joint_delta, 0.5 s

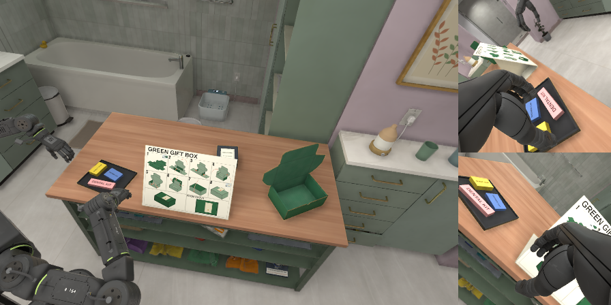R joints 104 73 -85 138 80 -63 39, 416 -168 172, 11 6 -99, 84 52 12, 47, tips 13 9 105, 17 69 106, 4 69 105, -10 69 102, -23 71 92. L joints 103 79 -87 117 125 -66 -37, 416 233 174, 3 -12 -99, -28 95 -12, 61, tips 13 -2 105, 18 -76 105, 4 -76 106, -11 -77 102, -23 -78 91. Torso joints 610. Base. Camera 148 -812 1074, 62 36 -70, 57 -82 8

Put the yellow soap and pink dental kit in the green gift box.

R499502500499501501498499t500500500i500500500m500500500r500500500 L500499500500499500502501t500500500i500500500m500500500r500500500l500500500 B488589467
